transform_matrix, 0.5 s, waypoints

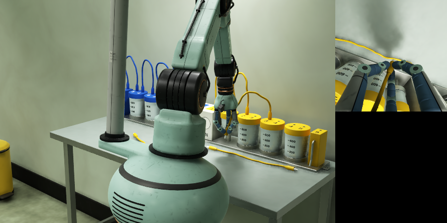R 495 191 111, 6 -4 -100, 12 99 -3, 8, tips 0 -12 145, 9 6 145, -12 7 145. Base. Camera -970 -802 676, 72 64 -27, 67 -75 0
matrix: -0.991 0.122 0.056 0.495 0.120 0.992 -0.040 0.191 -0.061 -0.033 -0.998 0.111; gripper: 0.008; thumb: 0.000 -0.012 0.145; index: 0.009 0.006 0.145; middle: -0.012 0.007 0.145
base: 0.000 0.000 0.000

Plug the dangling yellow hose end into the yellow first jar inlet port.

matrix: -0.993 0.121 -0.004 0.496 0.121 0.993 0.015 0.191 0.005 0.014 -1.000 0.111; gripper: 0.042; thumb: 0.000 0.022 0.118; index: -0.029 -0.017 0.103; middle: 0.028 -0.016 0.102
